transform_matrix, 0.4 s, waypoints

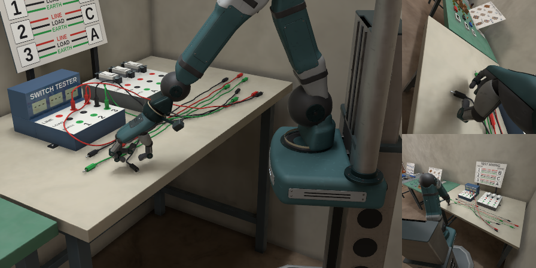R 518 95 19, 8 -12 -99, 93 35 3, 19, tips 17 23 106, 17 71 107, 6 44 74. Base. Camera 203 1272 667, 10 -90 -43, -99 -11 -1
matrix: -0.347 0.934 0.079 0.518 0.928 0.355 -0.118 0.095 -0.139 0.033 -0.990 0.019; gripper: 0.019; thumb: 0.017 0.023 0.106; index: 0.017 0.071 0.107; middle: 0.006 0.044 0.074
base: 0.000 0.000 0.000

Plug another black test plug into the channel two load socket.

matrix: -0.347 0.935 0.079 0.517 0.928 0.354 -0.114 0.094 -0.135 0.034 -0.990 0.000; gripper: 0.012; thumb: 0.017 0.028 0.106; index: 0.017 0.066 0.107
